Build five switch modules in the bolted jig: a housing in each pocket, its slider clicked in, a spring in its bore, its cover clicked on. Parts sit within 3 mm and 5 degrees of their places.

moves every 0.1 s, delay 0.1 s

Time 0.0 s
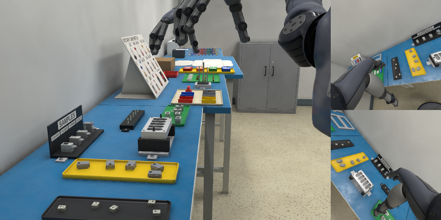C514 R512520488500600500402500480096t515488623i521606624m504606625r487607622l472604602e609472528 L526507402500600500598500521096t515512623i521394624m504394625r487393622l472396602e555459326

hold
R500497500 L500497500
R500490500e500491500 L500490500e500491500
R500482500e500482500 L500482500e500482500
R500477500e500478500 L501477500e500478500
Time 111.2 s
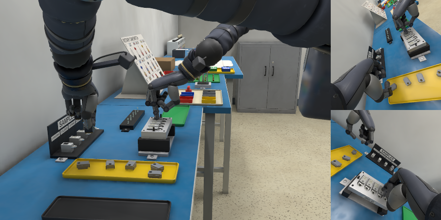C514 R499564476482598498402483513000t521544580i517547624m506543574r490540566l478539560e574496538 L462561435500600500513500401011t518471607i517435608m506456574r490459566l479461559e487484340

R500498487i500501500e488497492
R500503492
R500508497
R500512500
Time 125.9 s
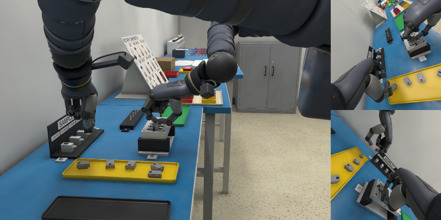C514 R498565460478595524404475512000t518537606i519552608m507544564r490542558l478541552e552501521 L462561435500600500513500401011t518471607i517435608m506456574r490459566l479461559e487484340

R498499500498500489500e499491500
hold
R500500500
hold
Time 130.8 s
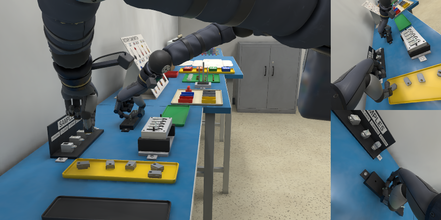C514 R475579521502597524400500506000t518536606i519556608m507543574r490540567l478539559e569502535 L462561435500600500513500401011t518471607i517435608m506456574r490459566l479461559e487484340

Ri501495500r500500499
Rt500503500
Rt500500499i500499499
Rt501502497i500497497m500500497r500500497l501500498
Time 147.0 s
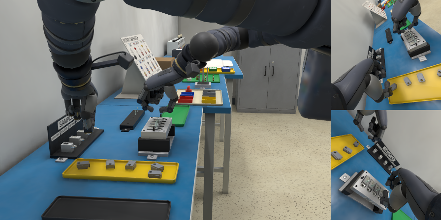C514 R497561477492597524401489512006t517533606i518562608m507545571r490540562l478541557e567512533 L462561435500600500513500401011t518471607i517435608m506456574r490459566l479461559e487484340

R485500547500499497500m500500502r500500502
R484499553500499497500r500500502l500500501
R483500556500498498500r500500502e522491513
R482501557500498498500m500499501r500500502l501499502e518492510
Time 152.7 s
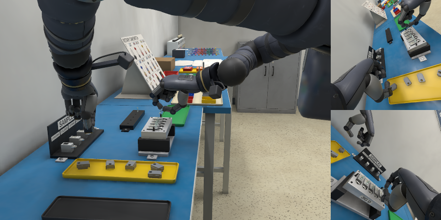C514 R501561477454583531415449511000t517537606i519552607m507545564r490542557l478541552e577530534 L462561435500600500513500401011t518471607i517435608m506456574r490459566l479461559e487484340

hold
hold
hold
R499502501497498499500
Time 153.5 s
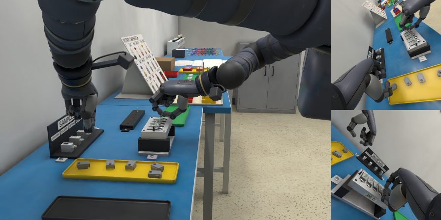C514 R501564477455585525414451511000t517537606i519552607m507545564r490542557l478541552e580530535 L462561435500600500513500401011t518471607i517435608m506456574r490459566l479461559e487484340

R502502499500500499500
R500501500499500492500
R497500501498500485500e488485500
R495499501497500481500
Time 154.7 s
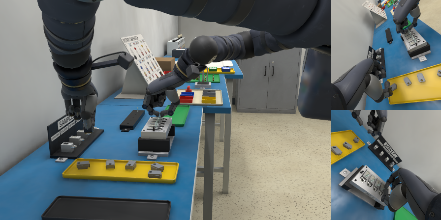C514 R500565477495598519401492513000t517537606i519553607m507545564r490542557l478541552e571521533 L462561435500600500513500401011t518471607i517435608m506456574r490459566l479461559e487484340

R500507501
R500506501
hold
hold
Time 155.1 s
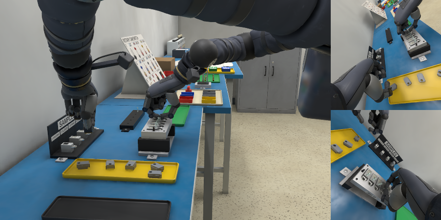C514 R500567477495598519401492513000t517537606i519553607m507545564r490542557l478541552e571522533 L462561435500600500513500401011t518471607i517435608m506456574r490459566l479461559e487484340

hold
Rt500502500i500498500
R500500500500499500500t500501500i500499500
Rt500498500i500502500
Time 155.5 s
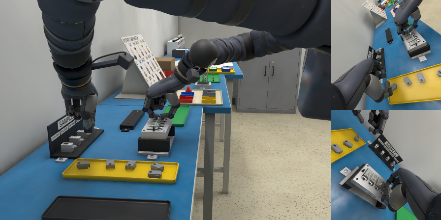C514 R500567477495598519401492512000t517537606i519553608m507545564r490542557l478541552e571522533 L462561435500600500513500401011t518471607i517435608m506456574r490459566l479461559e487484340

R500499500500500500500t500497499i500503499
R500496500t500495501i499504499
R500493500t500494501i499507500m500499503r500500502l500499502e497493500
R500488500t500498501m500499506l500499504
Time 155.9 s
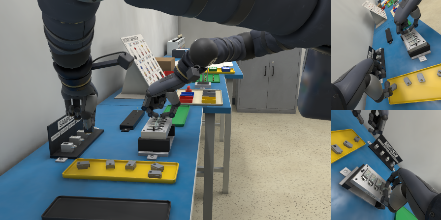C514 R500566477495598519401492512004t517532606i519557607m507544564r490542558l478541552e571520533 L462561435500600500513500401011t518471607i517435608m506456574r490459566l479461559e487484340

R500485502r500498506l500499503
R496489513m500500506l501498503
R492496526501500499500i500501501m499500505r500500504l501498503
R488499540501499498500m499500502r500500502
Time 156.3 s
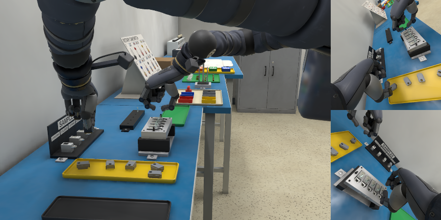C514 R499561482495598520401493512005t517532606i518561608m507543572r490540563l479539556e573517536 L462561435500600500513500401011t518471607i517435608m506456574r490459566l479461559e487484340

R486499549501499498500m500500502r500500502
R484500556501499498500l500500501e522489513
R483501559501498499500r500500502e520489511
R482502559501498499500m500500501l500501501
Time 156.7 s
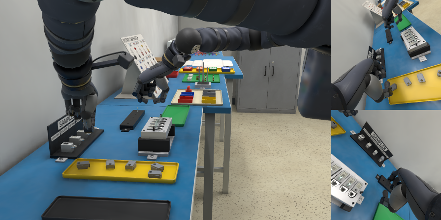C514 R492562506498598521401496510006t517532606i518562608m507543574r490540565l479538558e582513541 L462561435500600500513500401011t518471607i517435608m506456574r490459566l479461559e487484340

R482504559501499499500
R483508558501499499500l500501501
R484511556501499498500
R485513549501499499500
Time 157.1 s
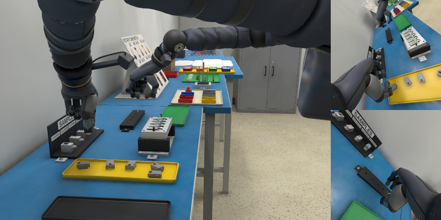C514 R484565532501597522400499508006t517532606i518562608m506543574r490541566l478539559e585513542 L462561435500600500513500401011t518471607i517435608m506456574r490459566l479461559e487484340

R487515541502499499500
R491517531502499499500
R494517521
R497515512
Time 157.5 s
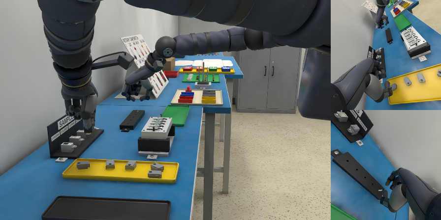C514 R480572546502597524400500507006t517532606i518562608m506543574r490541566l478539559e582515541 L462561435500600500513500401011t518471607i517435608m506456574r490459566l479461559e487484340

R499512506
R499506502
hold
R500500499
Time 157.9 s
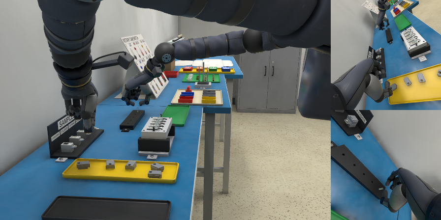C514 R479575548501597524400500507006t517532606i518562608m506543574r490541566l478539559e582516540 L462561435500600500513500401011t518471607i517435608m506456574r490459566l479461559e487484340

hold
hold
R500503499e498498500
R500507499
R500507500
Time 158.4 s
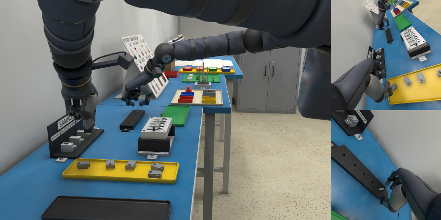C514 R479576548501597524400500507006t517532606i518562608m506543574r490541566l478539559e581516540 L462561435500600500513500401011t518471607i517435608m506456574r490459566l479461559e487484340

R500507500i500499500
R500505500t500503499i500497499m500500499r500500499l500500499
R501504500t500503500i500496500m499500500r500499500l501500500
Rt500504500i500495500
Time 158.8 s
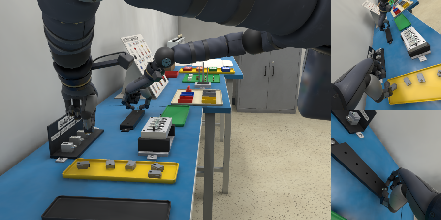C514 R479579548501597524400500507004t517533606i518560608m506543574r490541566l478539559e581517540 L462561435500600500513500401011t518471607i517435608m506456574r490459566l479461559e487484340

Ri500495500m500500501
R500500500t500502500i501494500
Rt500502500i501494499
Rt500502500
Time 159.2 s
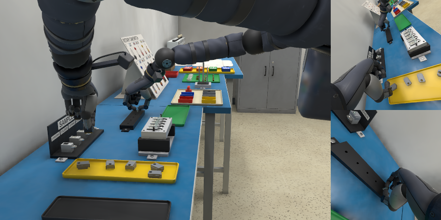C514 R479579548501597524400500507000t517537606i519555608m506543574r490540566l479539559e581517540 L462561435500600500513500401011t518471607i517435608m506456574r490459566l479461559e487484340

Rt500499499i500499499
Rt501501498i501497498m500500498r500501498l500500499
Rt501502498m500500497r500500497l500500497
Rt501504498i501496498m500500497
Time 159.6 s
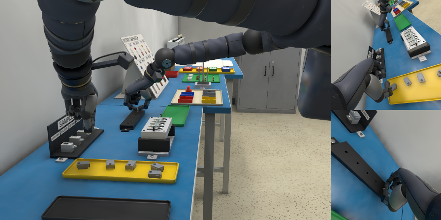C514 R479579548501597524400500507000t518536606i519553608m506543573r490540565l479539559e581518540 L462561435500600500513500401011t518471607i517435608m506456574r490459566l479461559e487484340

Ri500497499m500500497r500500497
Rm500500497r500500497l500500498
Rm500500497r500500497l500500498
R500499500i500496498m500500497r500500497l500501498
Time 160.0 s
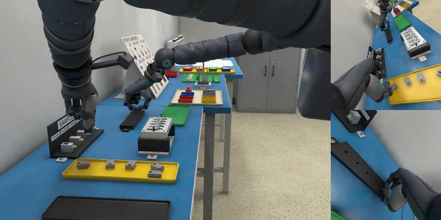C514 R479579548501597524400500507000t518537605i519552608m506543570r490540562l479539556e581518540 L462561435500600500513500401011t518471607i517435608m506456574r490459566l479461559e487484340

R500496500m500500497l500501498
R500492500
R500487500m500501498r499501498l500501498
R501484499
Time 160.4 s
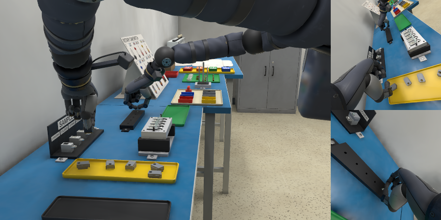C514 R479577548501597524400500507000t518537606i519552608m507543566r491540559l479540553e582516540 L462561435500600500513500401011t518471607i517435608m506456574r490459566l479461559e487484340

R503479494500500503500
R505474486500500506500m500500499r500502499
R511473473501501509500
R516475460501501510500
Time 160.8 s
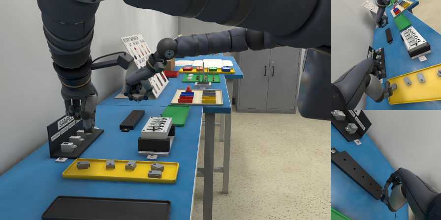C514 R480567543495597525400493507000t518537606i519552608m507544565r490542558l478541552e587514543 L462561435500600500513500401011t518471607i517435608m506456574r490459566l479461559e487484340

R519480450501501511500e519501506
R520484445501501512500e513504503
R520490441501501511500
R521494441501501511500
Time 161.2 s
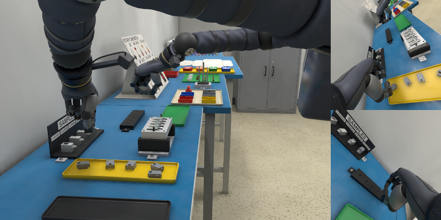C514 R488559521479594527403476509000t518537606i519552608m507544565r490542557l478541552e594516545 L462561435500600500513500401011t518471607i517435608m506456574r490459566l479461559e487484340

R521498441501501511500
R520500443501502511500
R518501449501501511500e485521488
R515502456501501510500
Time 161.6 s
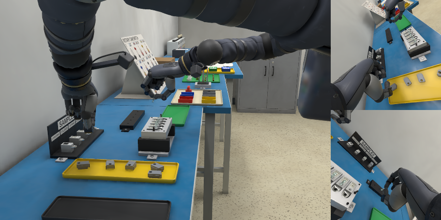C514 R497557496464589529409459510000t518537606i519552608m507544565r490542557l478541552e590526541 L462561435500600500513500401011t518471607i517435608m506456574r490459566l479461559e487484340

R512506467501501508500
R509510476501501506500
R505512487
R501511495
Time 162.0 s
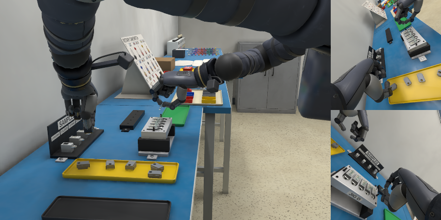C514 R502560483454583531415449511000t518537606i519552608m507544565r490542557l478541552e586534536 L462561435500600500513500401011t518471607i517435608m506456574r490459566l479461559e487484340

R500507499
hold
hold
hold
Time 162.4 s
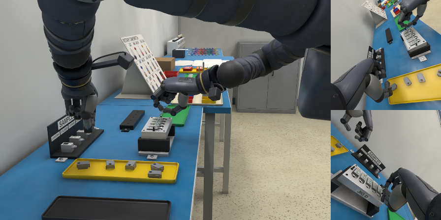C514 R502563482454583531414449511000t518537606i519552608m507544565r490542557l478541552e586535535 L462561435500600500513500401011t518471607i517435608m506456574r490459566l479461559e487484340

R500502501497498500500
R500505501494497500500
R501505501495497500500
R502503501498499499500
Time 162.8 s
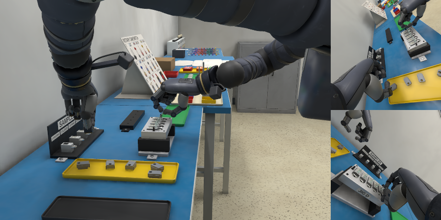C514 R502564482453585524414450511000t518537606i519552608m507544565r490542557l478541552e589535537 L462561435500600500513500401011t518471607i517435608m506456574r490459566l479461559e487484340

R500501500498500493500
R497500500498500485500e484485501
R495499500498500481500
R495499500497500481500
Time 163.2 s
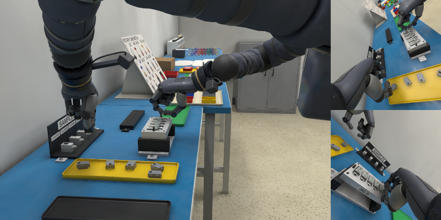C514 R501565482470593522406467512000t518537606i519552608m507544565r490542557l478541552e584530537 L462561435500600500513500401011t518471607i517435608m506456574r490459566l479461559e487484340

R496500500497500481500
R497500500498500482500
R498499500499500489500
R499499500499500496500
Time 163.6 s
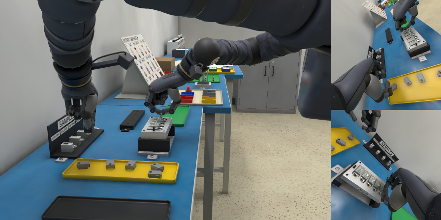C514 R501565482493598519401490513000t518537606i519552608m507544565r490542557l478541552e577525535 L462561435500600500513500401011t518471607i517435608m506456574r490459566l479461559e487484340

R500500500
hold
R501501500
R501504500
